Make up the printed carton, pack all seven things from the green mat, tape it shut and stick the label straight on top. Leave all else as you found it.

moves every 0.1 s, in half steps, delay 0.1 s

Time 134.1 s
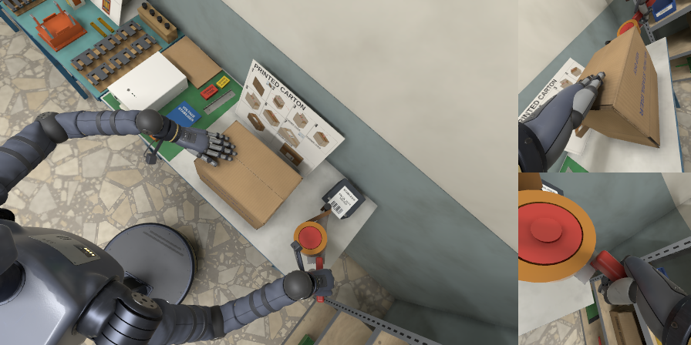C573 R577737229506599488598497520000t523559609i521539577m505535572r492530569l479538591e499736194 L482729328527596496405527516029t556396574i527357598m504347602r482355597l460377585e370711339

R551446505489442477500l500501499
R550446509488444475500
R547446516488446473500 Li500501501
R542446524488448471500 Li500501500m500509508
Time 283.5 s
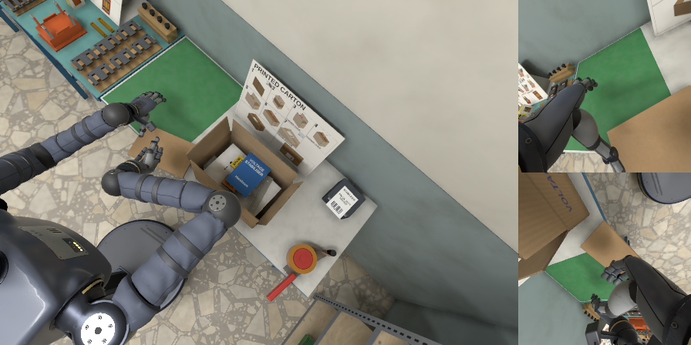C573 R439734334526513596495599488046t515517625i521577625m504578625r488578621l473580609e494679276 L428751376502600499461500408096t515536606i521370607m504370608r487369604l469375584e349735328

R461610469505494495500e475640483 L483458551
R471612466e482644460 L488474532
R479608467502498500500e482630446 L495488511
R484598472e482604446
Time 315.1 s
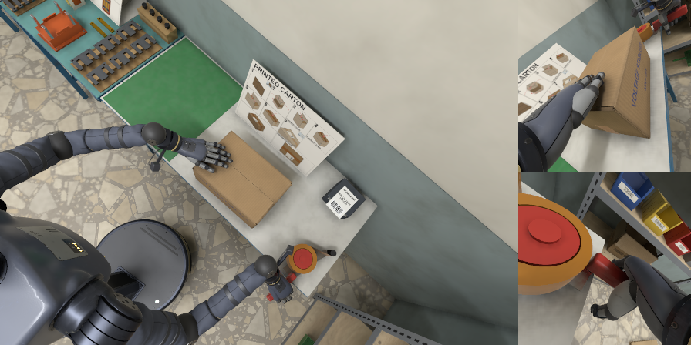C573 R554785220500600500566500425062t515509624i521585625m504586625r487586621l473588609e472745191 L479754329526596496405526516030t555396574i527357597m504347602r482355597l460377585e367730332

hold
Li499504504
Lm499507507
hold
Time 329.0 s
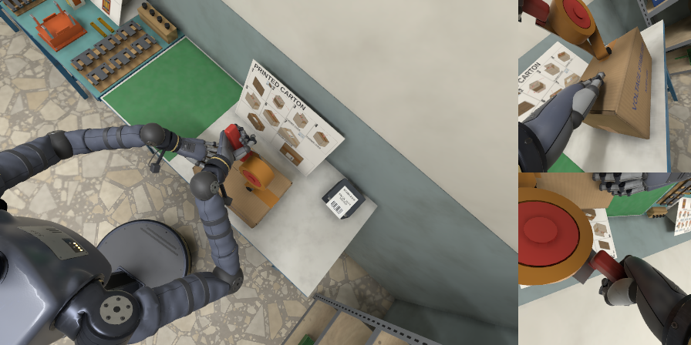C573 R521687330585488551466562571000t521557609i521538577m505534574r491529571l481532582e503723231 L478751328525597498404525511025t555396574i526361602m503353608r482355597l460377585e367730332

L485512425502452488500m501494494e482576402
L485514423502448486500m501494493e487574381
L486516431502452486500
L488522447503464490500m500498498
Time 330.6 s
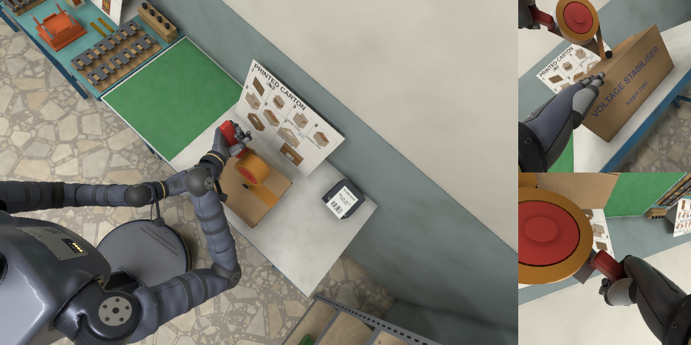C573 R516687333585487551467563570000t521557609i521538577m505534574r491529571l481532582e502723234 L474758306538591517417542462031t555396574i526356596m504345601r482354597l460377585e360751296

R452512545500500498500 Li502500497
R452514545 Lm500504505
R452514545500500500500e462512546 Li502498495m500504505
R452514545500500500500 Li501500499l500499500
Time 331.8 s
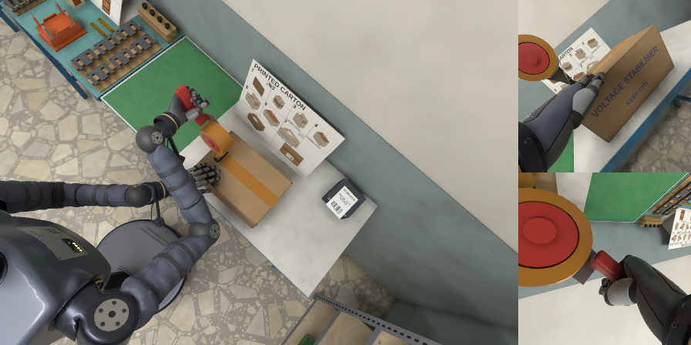C573 R485690361584482551474570567000t521557610i521538577m505534574r491530571l481532583e485719264 L474758306538591518417542462031t555396574i527355595m504346601r482355597l460377585e360751296

R454514543500498500500 Lm501507507l500499498
R455516541498498500500 Li499503503r501504504l500498497
R457518538498500500500 Li499504504r501503503l500500499
R459522536497500496500e480480527 Li499503503m502507507l500501501
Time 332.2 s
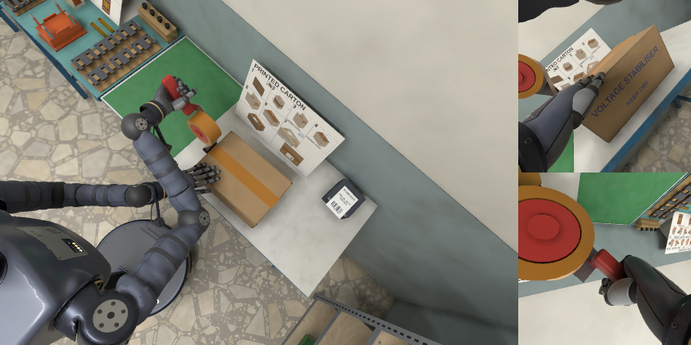C573 R473693371583482552476573564000t521559609i521539577m505535575r491529570l481531582e475716273 L475758306538591518417542462030t555396574i527356597m504346601r482355597l460376583e360751296

R464520531493498491500e494466527 Li499502502r501504504
R475518524491500491500l502500498e497470521
R490510512493500495500
R498502502l502501498
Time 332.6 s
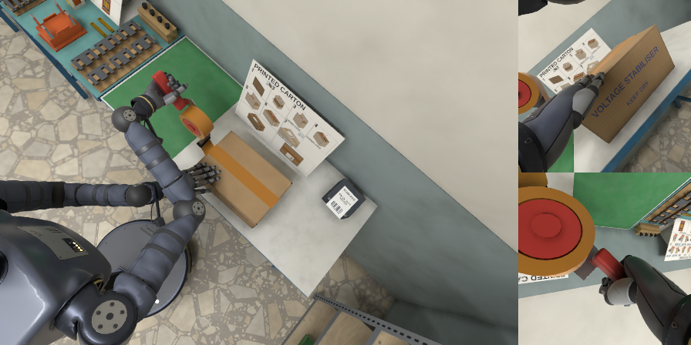C573 R467696376582479553480576562000t521559609i521539577m505535575r491529570l481531581e474711277 L474758306538591518417542462030t555396574i527356596m505347602r482355598l460377585e360751296

L498514500
Rl502501498 Lm501507507
hold
R500500500495500497500
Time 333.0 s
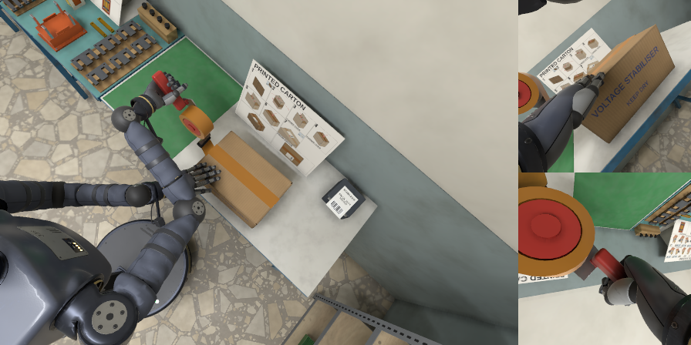C573 R468696376582479553480576562000t521559609i521539577m505535575r491529570l481532581e474711277 L475758306538591518417542462030t555396574i527356596m505347602r482356598l460377585e360751296

R496512503488504484500e502478512 Lm501507508
R494524503478510471500e501460522 Lr501503503
R498526502478508473500e503462518
R504520499483504482500e507476507
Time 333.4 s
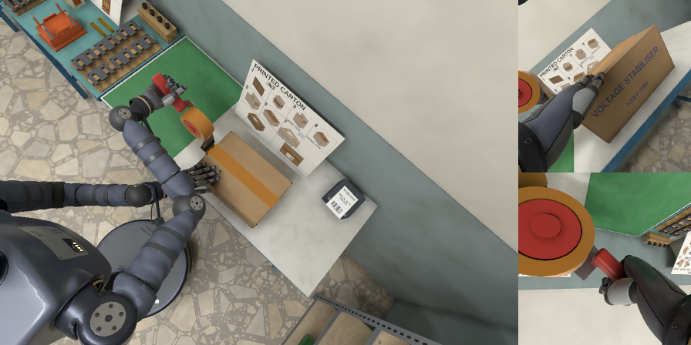C573 R466700376580471552495584553000t521559609i521539577m505535575r491529570l481532581e474705280 L474758306538591518417542462030t555396574i527356596m505347602r483356597l460377585e360751296

R511512492488502488500e514484500 Lr501503504
R514504488491500491500e520486497 Lr500504504
R518504487491500493500e522486495 Lr500503504
R518508487e522486495
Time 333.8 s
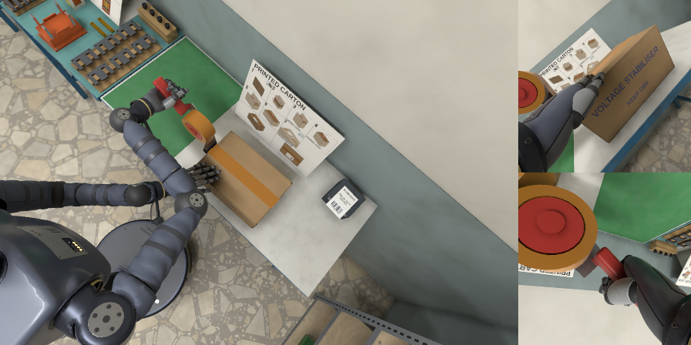C573 R467702375580470552500586551000t522560608i521540577m506534575r491528571l481532581e477703280 L474758306538591517417542463030t555396574i527356596m505346602r483355597l460377585e360751296

R517516490 Li498503503
R515522494491498493500 Lm500507507
R514526496 Lr500503503
R512526496 Lr500502502
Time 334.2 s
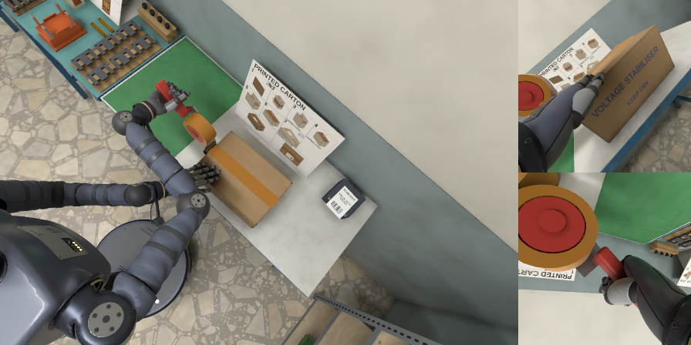C573 R468706374581470551499586552000t522560608i522540577m506534575r491528571l481532581e478704279 L474758306538591517417542463030t555396574i527357597m505347602r483355598l460377585e360751296

R509524495
R509520495 Li499503504r500503503
R509514495
hold
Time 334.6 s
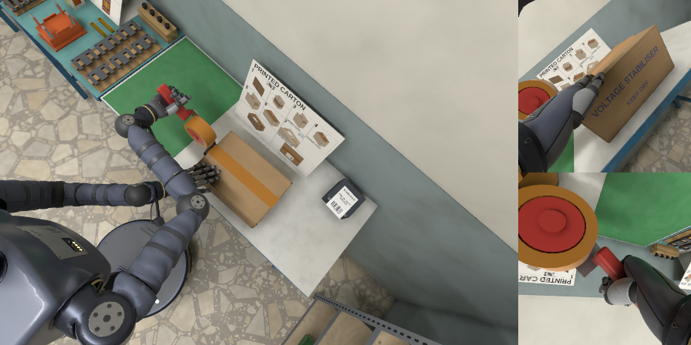C573 R468711374581470551499586552000t522560608i522540577m506534575r491528571l481532581e477705279 L474758306538591517417542463030t555396574i527356597m505347602r483355597l460377585e360751296

Li499503503m500507508
hold
R512498496
R522490487495496497500 Lm500507507
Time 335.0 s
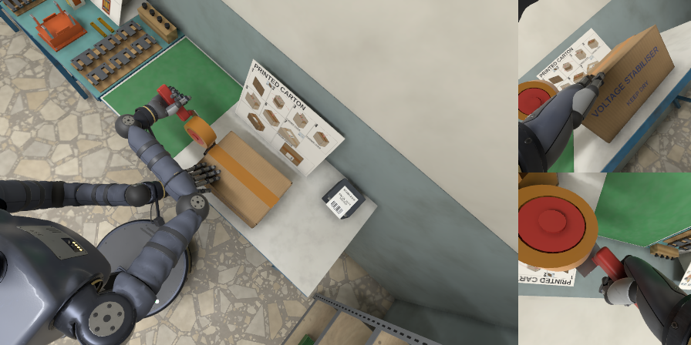C573 R468711374581471551499586552000t522560608i522540577m506534575r491528571l481532581e477705279 L474758306538591517417542463030t555396574i526357597m505346602r483355598l460377585e360751296

R533478477503496506500 Lm500508507r499502503
R539472472505498509500
R538470470507498509500 Lm500507507
R537470473507498509500 Lm500508508r500504504
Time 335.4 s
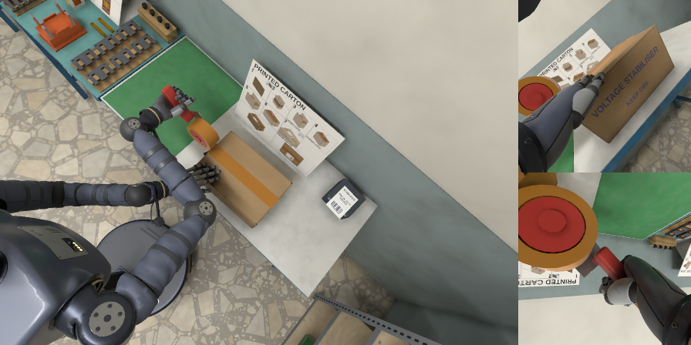C573 R474706369584475548488579560000t522560608i522540577m506534575r491528571l481532581e484707274 L474758306538591517417542463030t555396574i526357597m504347602r482355598l460377585e360751296

R535470475505498507500
R526478482500498502500
R515490490 Lr500502502
R509496495493496493500 Li500502503
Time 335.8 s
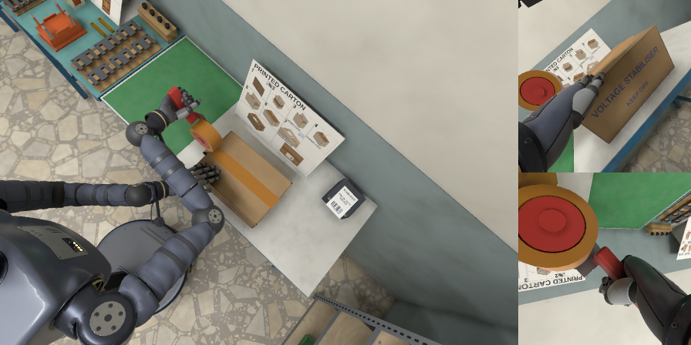C573 R478702366586479546483573566000t522560608i522540577m506534575r491528571l481532581e488707271 L475758306538591518417542463029t555396574i526357597m504347602r482356598l460377585e360751296

R508498497 Lm501508509
hold
R506498499 Li500503503m500508508r501502502
R499496506491498493500
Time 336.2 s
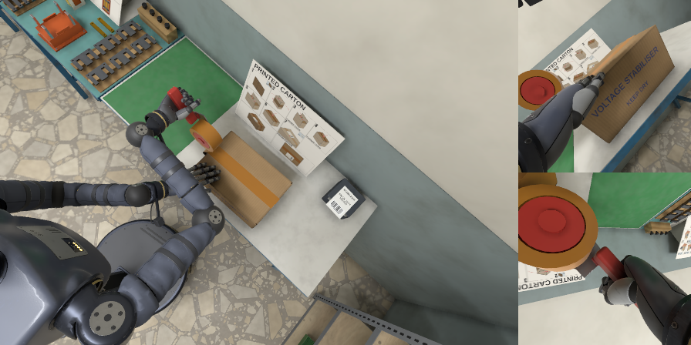C573 R478702366586478547483573566000t522560608i522540577m506534575r491528571l481532581e488707270 L474758306538591517417542463030t555396574i526356597m504347602r482355598l460377585e360751296

R488490514493498497500
R482478519498496498500
R482468517500496502500
R491446507501498506500
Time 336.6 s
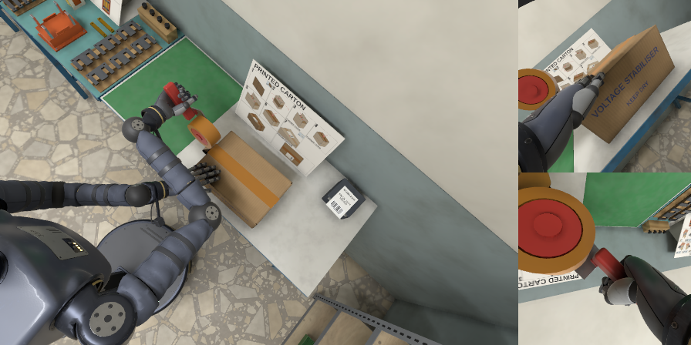C573 R475699369586479547482573566000t522560608i521540577m505535574r491529570l481532581e486706273 L475758306538591518417542463030t555396574i526357597m504347602r482355597l460377585e360751296

R506422497503500506500 Li501502503m501508508
R526412484503500508500
R545416473504502512500 Li501502502
R569436462500504514500e545470477 L498510500i500505505
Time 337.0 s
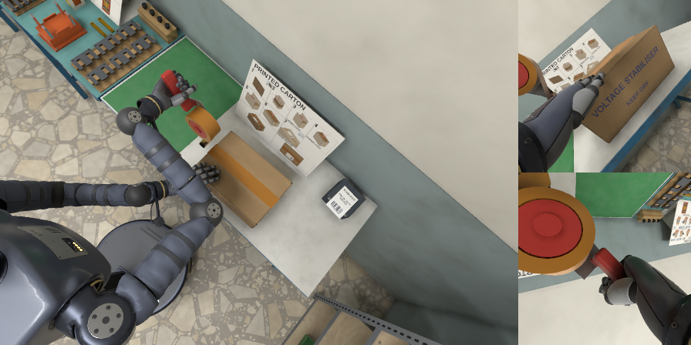C573 R479681366587483546477568569000t522560608i521540577m505535574r491529570l481532581e489699274 L474758306538591517417542463030t555396574i527356597m505347602r483355597l460377585e360751296

R589460455496508515500e552480464 L494502501495500511500
R608478450492510517500e554492452 L488486500494500515500i500502502r500502502
R618492447490510518500e555498444 L484472500492502517500
R619498445490512518500e554496440 L479462507492504515500i499500500m499506507r499499500
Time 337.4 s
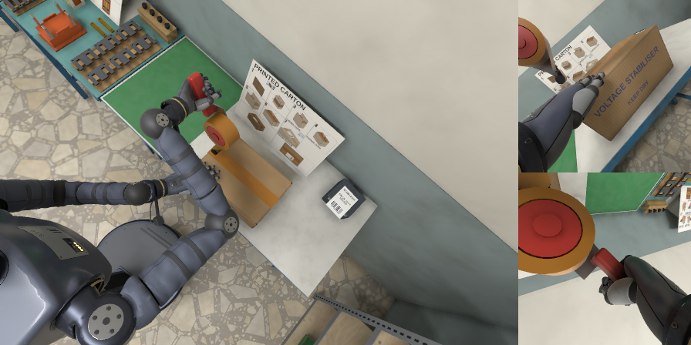C573 R502676356591496541472567569000t522560608i521540577m505535574r491529570l481532581e501696264 L472754306532594514415535462027t555396574i527359599m505351606r483357599l460377585e362750298

R619498445491512520500e548492441 L476460514494508513500i500498498m499502503r499498498e513482551
R619498445491512520500e542492442 L473466524497514510500m499496496e497472575
R619498445492512517500e538490442 L472476532499518506500m500494494e480472574
R617498443492512517500 L469482539499522504500i500499499m500494494r500501500
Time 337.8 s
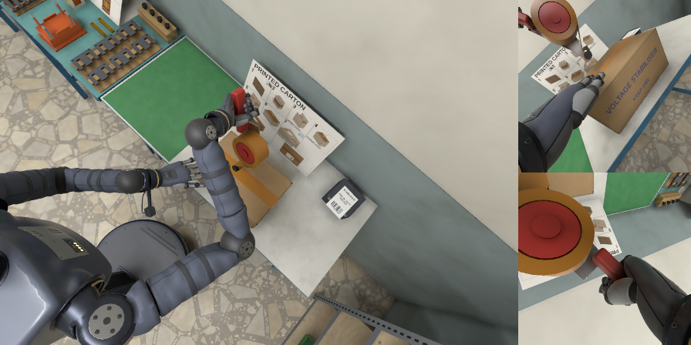C573 R529677343594511533469566568000t522560608i521540577m505535574r491529570l481532581e511695251 L467747311526596509409527469028t555396574i527357598m504350606r482358601l460377585e361745311

R617496439494514517500 L469484541498524502500m500497496r500501500
R616494437496514517500 L470484543498524502500m500499498r500497496
R616496435498514514500 L470486543498524502500r500495494
R616494435500514514500 L470486543500524502500m500501500
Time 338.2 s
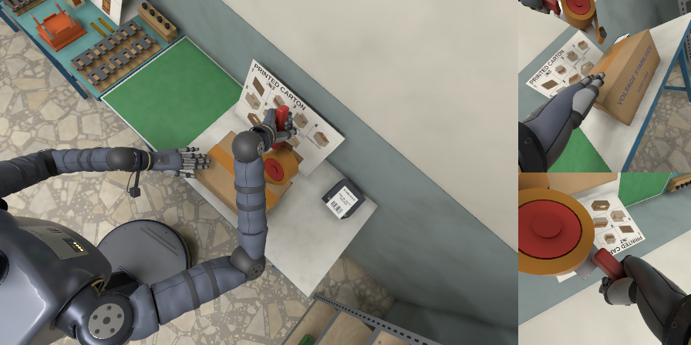C573 R556677329595523523468564570000t522560608i521540577m505535574r491529570l481532581e517692239 L460744320525597504404525486029t555396574i527356597m504349606r483359603l460377585e353739323

R614494433502516514500 L471486540500524502500m500501500
R608496432504518512500 L476488532498520502500m500497495
R595500432506518511500 L481492525498512500500
R560500453503512508500 L490496514500506500500
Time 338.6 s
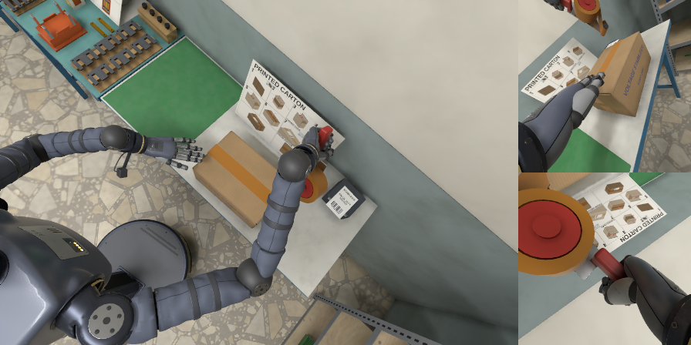C573 R580677314594531512472558577000t522560608i521540577m505535574r491529570l481532581e520689231 L455742327524597500403524500028t555396574i527356597m504351607r483358602l460377585e347733331

R520498483501504504500 L496498503
hold
R492496503
Lm500501500
